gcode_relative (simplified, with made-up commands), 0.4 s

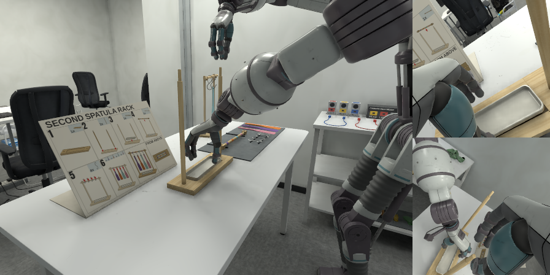R 633 129 447, -1 0 -100, 25 97 0, 29, tips 21 33 153, 33 83 154, 9 83 154. L 671 269 69, 3 1 -100, -98 20 -3, 72, tips 21 -11 153, 30 -104 155, 5 -104 155. Base. Camera 420 1089 420, 27 -91 -30, -96 -28 -1

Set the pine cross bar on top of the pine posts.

T1 G91 G1 X-0.1 Y-0.1 Z7.5 A0.0 B0.0 C0.0 S29.5
T2 G91 G1 X-0.6 Y-1.7 Z11.8 A-0.1 B0.2 C0.5 S71.5
T2 M100 (thumb) -0.3 -1.0 0.0
